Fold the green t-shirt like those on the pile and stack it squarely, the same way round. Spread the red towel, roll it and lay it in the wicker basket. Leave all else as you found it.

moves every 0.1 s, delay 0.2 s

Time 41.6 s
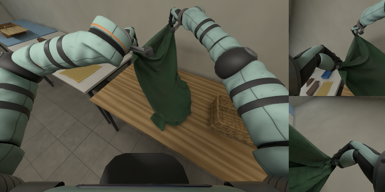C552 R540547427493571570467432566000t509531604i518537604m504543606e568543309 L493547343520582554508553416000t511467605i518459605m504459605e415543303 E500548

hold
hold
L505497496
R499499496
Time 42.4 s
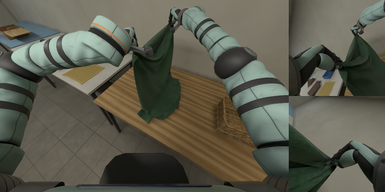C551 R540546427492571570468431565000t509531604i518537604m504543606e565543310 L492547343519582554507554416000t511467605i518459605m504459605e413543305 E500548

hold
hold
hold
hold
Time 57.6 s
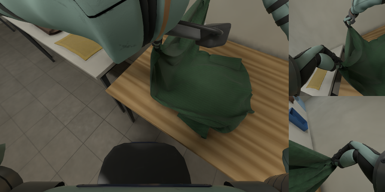C564 R563541385499582557473445579000t509532604i517537604m504543606e608543283 L509541305519594528496530405000t511467605i518459605m504459605e429514293 E500548

R499500499e499511507 L499499500e500508503
R499499500e499509506 L499499500e500507502
Re499505503
R499497497
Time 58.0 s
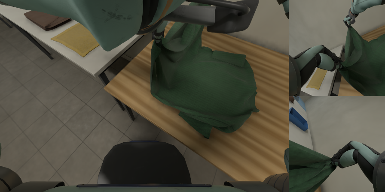C565 R563536382499582557473445579000t509532604i517537604m504543606e608540282 L509536302519594528496530405000t511467605i518459605m504459605e429510290 E500548

L499497497
hold
hold
hold
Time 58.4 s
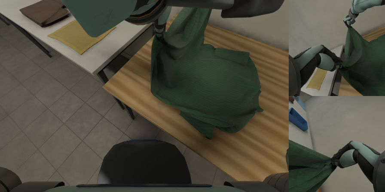C566 R563534381499582557473444579000t509532604i517537604m504543606e608539281 L509534301519594529496530405000t511467605i518459605m504459605e429508289 E500548

hold
hold
hold
hold
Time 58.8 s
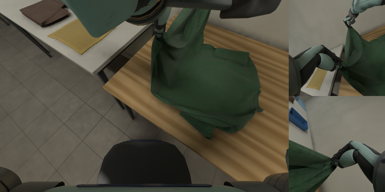C566 R563534381499582557473445579000t509532604i517537604m504543606e608539281 L509534301519594528496530405000t511467605i518459605m504459605e429508289 E500548

hold
R497501501 L497501500
R495504502 L495505502499500500500
R491509504 L491510504499501501500
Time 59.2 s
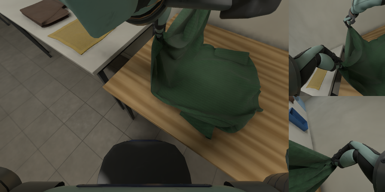C566 R563534381499582557473445579000t509532604i517537604m504543606e608539281 L509534301519594528496530405000t511467605i518459605m504459605e429508289 E500548

R486514507 L487514507499501501500
R484518509499500500500 L484517510498501502500
R482521510499500501500 L482520511498501502500e482531506
R482521511 L482521511498501502500e481533505
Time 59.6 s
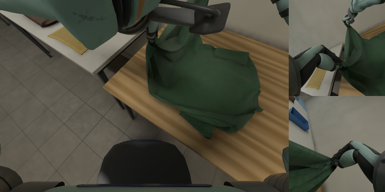C566 R559540384499582557473445579000t509532604i517537604m504543606e606542283 L505540304518595527494528404000t511467605i518459605m504459605e425513291 E500548

R482520510499501500500 L482521510498501502500e481533503
R482521510499501501500 L482521510498501502500e481532501
R482521510 L483521511497501502500
R483521510 L483521511497501502500
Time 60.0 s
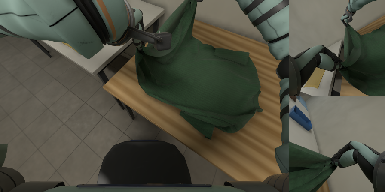C566 R551550389498583555474446580000t509532604i517537604m504543606e599546287 L497550309516596523492524403000t511467605i518459605m504459605e418526292 E500548

R483520510499500501500 L483521511498502502500i496525486
R483521510 L482521511498501502500
R483521511 L482521511498501502500
R483521511500501500500 L483521511498501502500
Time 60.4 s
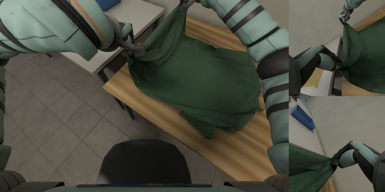C566 R543560394497584554475447581000t509532604i517537604m504543606e592551291 L490560314513597519489520403000t511467605i518459605m504459605e409537290 E500548

R483520510499501501500 L483520510498501502500
R485518508 L484518509499501502500
R487515507 L487515508499501502500
R491510504 L492511505
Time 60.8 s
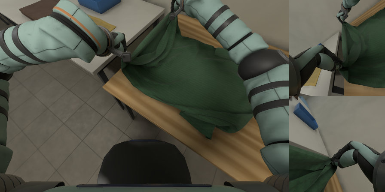C566 R536570399496585553476448582000t509532604i517537604m504543606e583555294 L482569320511598515487517402000t511467605i518459605m504459605e402547286 E500548

R495505502 L495506503
R498502500
L500499499
hold
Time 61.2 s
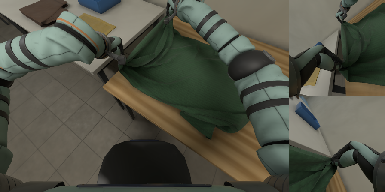C566 R533574402497584553476447582000t509532604i517537604m504543606e577557295 L478574322510598514486516402000t511467605i518459605m504459605e399552283 E500548

hold
R500498498499500500500
hold
hold
L501498499
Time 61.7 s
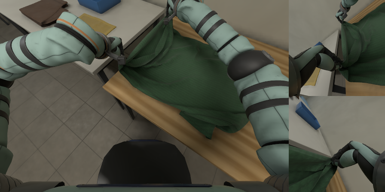C566 R532574402497585553476448582000t509532604i517537604m504543606e577557295 L478574322510598514486516402000t511467605i518459605m504459605e398552283 E500548

hold
hold
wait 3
R500497498 L501497498
R500496498e500502503 Le502506503
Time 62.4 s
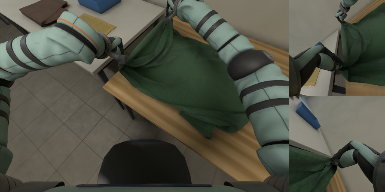C566 R532574402497585553476448582000t509532604i517537604m504543606e577557295 L479574322510598514486516402000t511467605i518459605m504459605e399552283 E500548

Re503507505 L500497499e501508506
R501498499e505512507 Le501507509
Re506513508 Le501506511
Re506515509 Le501506511
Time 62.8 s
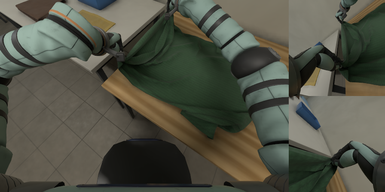C567 R532570400497585553476448582000t509532604i517537604m504543606e578554294 L479570320510598514486516402000t511467605i518459605m504459605e399550283 E500548

Re505516510 Le501506511
Re504516510 L501497498500501500500e502506511
R500497498e503516510 Le502507510
R500498499e502514508 L500498498e502506509
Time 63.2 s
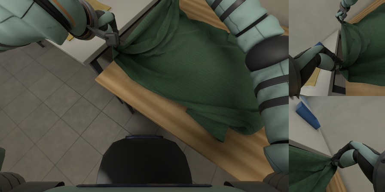C570 R532558393497585553476448582000t509532604i517537604m504543606e582548291 L479557313510598514486516402000t511467605i518459605m504459605e399539280 E500548

R500499499e500511507 Le501506506
Re499507504 L500499499
hold
L500499498
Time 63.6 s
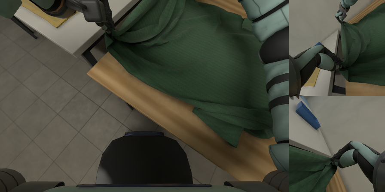C573 R533548387497585553476448582000t509532604i517537604m504543606e584544289 L479547307510598514485516402000t511467605i518459605m504459605e400530278 E500548

hold
hold
hold
hold
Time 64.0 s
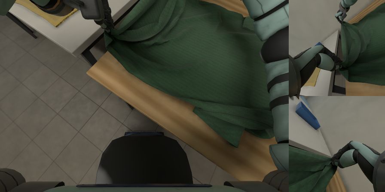C573 R532547387497585553476448582000t509532604i517537604m504543606e584544289 L479547307510598514485516402000t511467605i518459605m504459605e400530279 E500548

hold
hold
R498501500500500501500 L498500500499500500500
R494504502 L495504503498500501500
R489509506500501501500 L490509506498501502500
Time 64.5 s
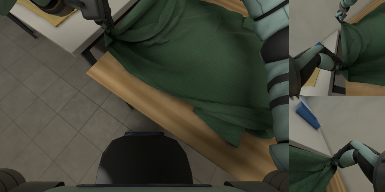C573 R532547387497585553476448582000t509532604i517537604m504543606e584544289 L479547307510598514485516402000t511467605i518459605m504459605e400530278 E500548

R486513509499501502500 L485512509497502502500
R481516511499501503500 L481516512496502503500
R479518512499501503500 L480518513496503504500
R479520513499501503500 L479519514496503504500
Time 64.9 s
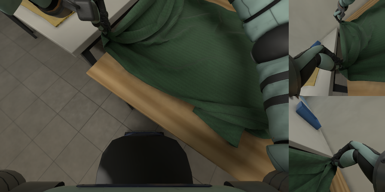C573 R528552390495585552478448583000t509532604i517537604m504543606e579546290 L474551310508599510483512402000t511467605i518459605m504459605e396535276 E500548

R480519513499502503500 L479519514496503503500e491523492
R481517511499501502500 L481517512496502503500e493521493
R484514509499501502500 L484514510497502503500
R490508505 L489509507498501502500
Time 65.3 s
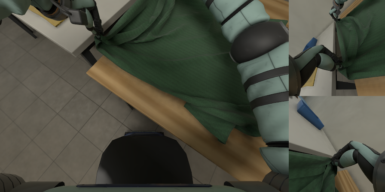C573 R519560396492586550482449584000t509532604i517537603m504543606e566547292 L465560316503600503478504402000t511467605i518459605m504459605e391543272 E500548

R494505501 L494505503
R498501499 L498501501500500501500
R501499498500500501500
hold
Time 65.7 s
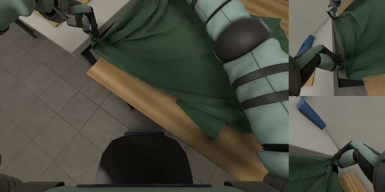C573 R513566400491586549483450585000t509532604i517537603m504543606e556546293 L460565320501600500477500403000t511467605i518459605m504459605e389547270 E500548

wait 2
Lm501513492
hold
R503499496
hold
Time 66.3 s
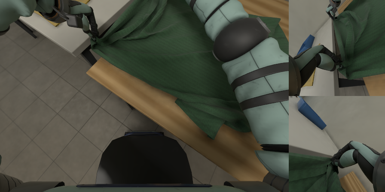C573 R513566400490586549484450585000t509532604i517537603m504543606e555546293 L459565320500600500476500403000t511467605i518459605m504459605e389547270 E500548

hold
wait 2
Rt508534481i497482489m501487493 Lt506466480i496523486m501512493
Rt506521490i499494496m500497496 Lt504479490i498511494m500502497
Rt504498499i500514502m500512500 Lt502503499i500490501m500487500
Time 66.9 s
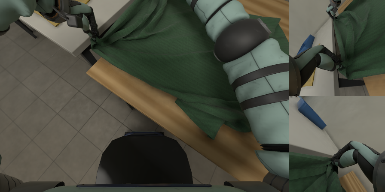C573 R513566400490586549484450585000t509532604i517537603m504543606e556546293 L459565320500600500476500403000t511467605i518459605m503459605e389547270 E500548

Rt504485500i501524502m501519500 Lt501517500i499480501m500481501
Rt505481501i500521501m501517500 Lt501521500i497480500m501484500
Ri500517500 Li498485499m500488500
Rt500494500i500508500 Lt500507500i499494499
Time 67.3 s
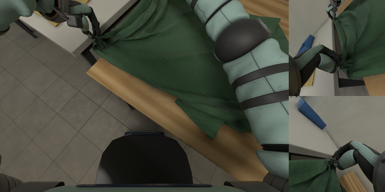C573 R513566400490586549484450585017t512525604i518553605m503557606e556546293 L459566320500600500476500403017t513474604i519446606m503445606e389547270 E500548

Ri500503500m500501500 Lt500501500m500497500
hold
hold
hold
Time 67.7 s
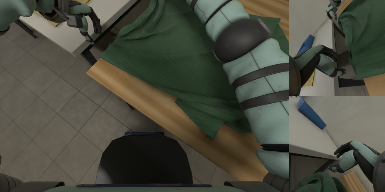C573 R513566400490586549484450585035t513515604i518564605m504563605e556546293 L459566320500600500476500403036t513485604i518436605m503437605e389547270 E500548

hold
hold
hold
hold
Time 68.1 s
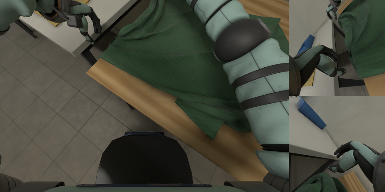C573 R513566400490586549484450585035t513515604i518563605m504563605e556546293 L459565320500600500476500403036t513485604i518436605m504437605e389547270 E500548

hold
hold
hold
hold
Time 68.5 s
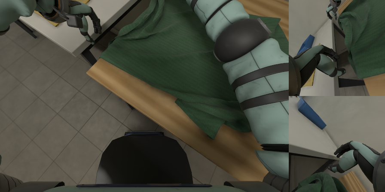C573 R513566400490586549484450585035t513515604i518563605m504563605e556546293 L459566320500600500476500403036t513485604i518436605m504437605e389547270 E500548

hold
hold
Rt500499500m500501500 Lt500501500m500499500
R500494496t500494500i500506500m500506500 L501495499500501500500t500506500i500494500m500494500
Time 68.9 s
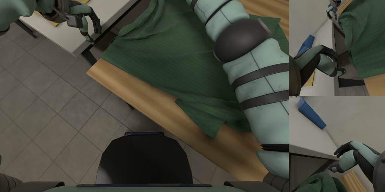C573 R513566400490586549484450585035t513515604i518563605m504563605e556546293 L459566320500600500476500403036t513485604i518436605m504437605e389547270 E500548

R499488494499500500500t500488500i500512500m500512500 L501490499500503500500t500512500i500488500m500488500
R499479492498500500500 L502481498500504500500
R501471491498500499500 L503474496500506500500
R505469491495502499500 L506472495500508500500
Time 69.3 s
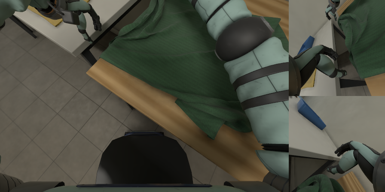C573 R513563399490587548484451586051t513508604i518572605m504572606e557545293 L459563320500600499474499404051t513492604i518428605m504428606e389546270 E500548

R510471490493505499500 L509474493500508500500
R520476486491507499500 L515479487500508500500
R530481481490508500500 L522484482500508500500
R534485478492507500500e527496499 L526486480500508500500
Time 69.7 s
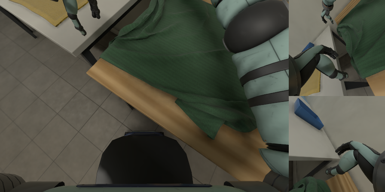C573 R516551396494591541487458590059t513503604i518575605m504575605e557539293 L462552318500600500463500407059t513497604i518425605m504425605e391540271 E500548

R536487477493506499500 L527488479500507500500
R536488477493505499500 L526489478500505500500e516494513
R536489478493505500500 L525490478500505500500
R536491478493505500500 L526491479500505499500
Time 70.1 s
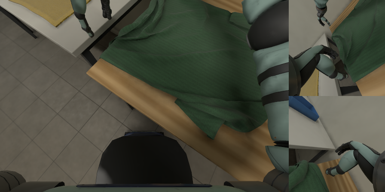C573 R531545386498595531497469595059t513503604i518575605m504575605e569537293 L473547309499600500453500412059t513497604i518425605m504425605e395535276 E500548

R535490478494505500500 L526490479500505499500
R532491480495504500500 L523491481500504500500
R528492483495503500500 L519493483500503500500
R520494488496503499500 L513494488500502500500
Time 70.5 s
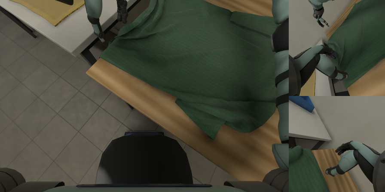C574 R546541377500598522504478597059t513503604i518575605m504575605e581537290 L484543300500600500446500416059t513497604i518425605m504425605e403529280 E500548

R511496492 L508496493499502500500
R504498495499501500500
R501498498
L500498498
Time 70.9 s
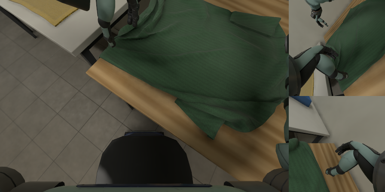C573 R554539373501598518507482598059t513503604i518575605m504575605e587536288 L490541296499600500444499417059t513497604i518425605m504425605e408525283 E500548

L500498498
hold
hold
R499499499
R499499500
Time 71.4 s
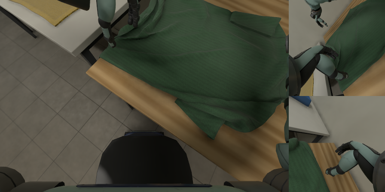C574 R554539373501598517507483598059t513503604i518575605m504575605e588536288 L490541296499600499444499417059t513497604i518425605m504425605e408525283 E500548

hold
hold
hold
R496498495 L497498502
R491498490500501500500 L493499506
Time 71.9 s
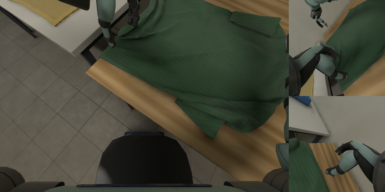C574 R554539373501598517507483598059t513503604i518575605m504575605e587536288 L490541296499600499444499417059t513497604i518425605m504425605e408525283 E500548

R484499483499503500500 L487499511
R477499476498505501500e497499501 L481498517e488518495
R471498470498505501500e495497502 L475498522
R468499467498506501500e492497503 L473499525
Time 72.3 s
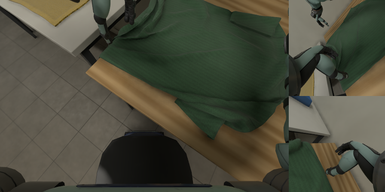C574 R550539369502599517509483598059t513503604i518575605m504575605e587537288 L487541299500600499444499417059t513497604i518425605m504425605e405527281 E500548

R467500466497506501500 L472499526
R466499466497506501500 L472499526501500500500
R466499466497506501500 L473499526
R466498465497506501500 L473498526
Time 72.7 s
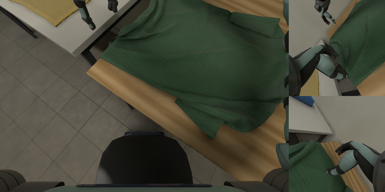C573 R537540356502599514518486597059t513503604i518575605m504575605e586535288 L475542310500600499443499418059t513497604i518425605m504425605e399534278 E500548

R466498465497506501500 L473498526
R466498465497506501500 L473499526e498513499
R467499465497506501500e480465498 L473499526e501512501
R467499466497506501500e478458494 L473499526e502509501
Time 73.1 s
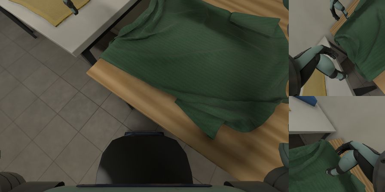C573 R522540341502599511527489596059t513503604i518575605m504575605e580527290 L463542323500600499443500418059t513497604i518425605m504425605e395538275 E500548

R468498466497507501500e474460492 L473497525e503507502
R468498466497506501500e471464490 L473498525
R468499466497506501500e467464487 L474499526
R468499466497506501500e465468485 L474498526
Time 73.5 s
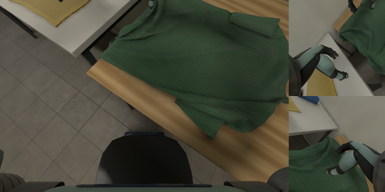C573 R507541326502600507537493593059t513503604i518575605m504575605e570509287 L450542335500600500443500418059t513497604i518425605m504425605e395542275 E500548

R468498466498506501500e464478487 L474497525
R468499467498506501500 L475498525501500500500
R471499470498505501500 L477498523
R476499474498504501500 L481498520
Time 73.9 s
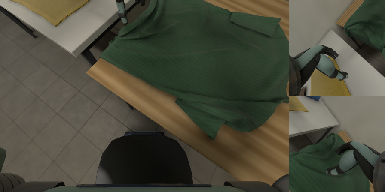C573 R492541311502600503546496589059t513503604i518575605m504575605e555494280 L438542347501600499443500418059t513497604i518425605m504425605e397542277 E500548

R484498481498503501500 L488497514
R491498489499502501500 L494497507
R497499494 L498498502
hold
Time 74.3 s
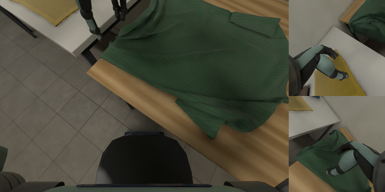C573 R481541300501600500552499586059t513503604i518575605m504575605e543489274 L429542356501600500443500418059t513497604i518425605m504425605e402540280 E500548

R501498499
hold
hold
hold
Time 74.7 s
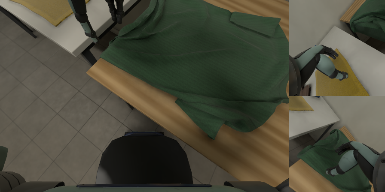C573 R480541299500600500552500585059t513503604i518575605m504575605e542488273 L428542357501600500443500418059t513497604i518425605m504425605e402540280 E500548

L502497499
R502499499
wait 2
R501498499
hold
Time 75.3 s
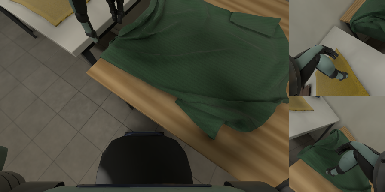C573 R480541299500600500552500585059t513503604i518575605m504575605e542488273 L428542357501600500443500418059t513497604i518425605m504425605e402540280 E500548

B500501498
B500502493
B500504485
B499506477
B499508469
B499510462
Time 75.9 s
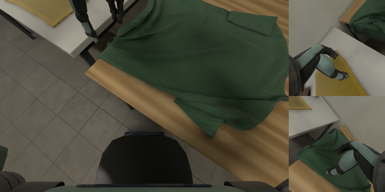C573 R480541299500600500552500585059t513503604i518575605m504575605e542488273 L428542357501600500443501418059t513497604i518425605m504425605e402540280 E500548

B499511455
B499513449
B499515443
B499516437
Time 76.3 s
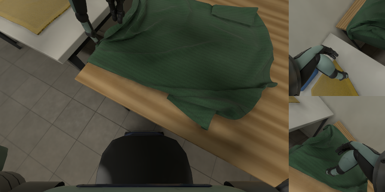C573 R480541299500600500552500585059t513503604i518575605m504575605e542488273 L428542357501600500443501418059t513497604i518425605m504425605e402540280 E500548

B500517432
B500519428
B499520425
B499520422
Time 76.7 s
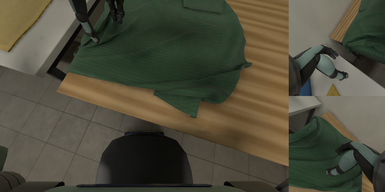C573 R480541299500600500552500585059t513503604i518575605m504575605e542488274 L428542357501600500443500418059t513497604i518425605m504425605e402540281 E500548

B499521420
B499521420
B499521419
B499521419
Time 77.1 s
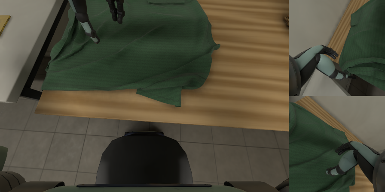C573 R480541299500600500552500585059t513503604i518575605m504575605e542488273 L428542357500600500443500418059t513497604i518425605m504425605e402540280 E500548

B499520420
B499520423
B499519426
B500518429
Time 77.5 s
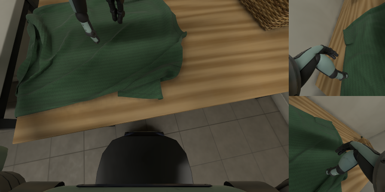C573 R480541299500600500552500585059t513503604i518575605m504575605e542488273 L428542357501600500443500418059t513497604i518425605m504425605e402539280 E500548

B500517434
B499516439
B499515444
B499513450
